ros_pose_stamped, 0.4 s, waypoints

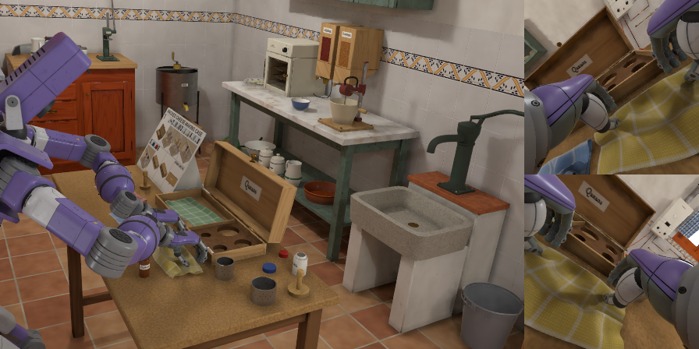R 550 -178 22, 32 1 -95, 95 6 32, 22, tips 15 29 124, 21 65 125, 4 66 125, -12 66 122. L 550 -34 21, 34 0 -94, -94 2 -34, 18, tips 15 -31 124, 21 -63 125, 4 -64 125, -12 -64 122. Base. Camera -39 -1528 877, 48 80 -35, 87 -49 8
right_pose: {position: {x: 0.5503, y: -0.1783, z: 0.0215}, orientation: {x: 0.678, y: 0.718, z: 0.113, w: 0.115}}
right_gripper: {position: 0.0216}
right_thumb: {thumb_x: 0.0149, thumb_y: 0.0288, thumb_z: 0.1241}
right_index: {index_x: 0.0210, index_y: 0.0653, index_z: 0.1253}
right_middle: {middle_x: 0.0041, middle_y: 0.0657, middle_z: 0.1254}
right_ring: {ring_x: -0.0124, ring_y: 0.0657, ring_z: 0.1219}
left_pose: {position: {x: 0.5503, y: -0.0336, z: 0.0208}, orientation: {x: -0.689, y: 0.704, z: -0.121, w: 0.127}}
left_gripper: {position: 0.0178}
left_thumb: {thumb_x: 0.0149, thumb_y: -0.0307, thumb_z: 0.1240}
left_index: {index_x: 0.0209, index_y: -0.0633, index_z: 0.1250}
left_middle: {middle_x: 0.0040, middle_y: -0.0638, middle_z: 0.1254}
left_ring: {ring_x: -0.0123, ring_y: -0.0641, ring_z: 0.1216}
base: {forward: 0.0000, left: 0.0000, turn_left: 0.000}

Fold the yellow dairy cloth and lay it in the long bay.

right_pose: {position: {x: 0.5283, y: -0.1789, z: 0.0197}, orientation: {x: 0.683, y: 0.711, z: 0.117, w: 0.118}}
right_gripper: {position: 0.0230}
right_thumb: {thumb_x: 0.0153, thumb_y: 0.0269, thumb_z: 0.1247}
right_index: {index_x: 0.0210, index_y: 0.0654, index_z: 0.1258}
right_middle: {middle_x: 0.0041, middle_y: 0.0656, middle_z: 0.1254}
right_ring: {ring_x: -0.0125, ring_y: 0.0659, ring_z: 0.1220}
left_pose: {position: {x: 0.5267, y: -0.0332, z: 0.0189}, orientation: {x: -0.696, y: 0.696, z: -0.123, w: 0.131}}
left_gripper: {position: 0.0195}
left_thumb: {thumb_x: 0.0152, thumb_y: -0.0272, thumb_z: 0.1248}
left_index: {index_x: 0.0209, index_y: -0.0635, index_z: 0.1251}
left_middle: {middle_x: 0.0040, middle_y: -0.0636, middle_z: 0.1253}
left_ring: {ring_x: -0.0123, ring_y: -0.0643, ring_z: 0.1217}
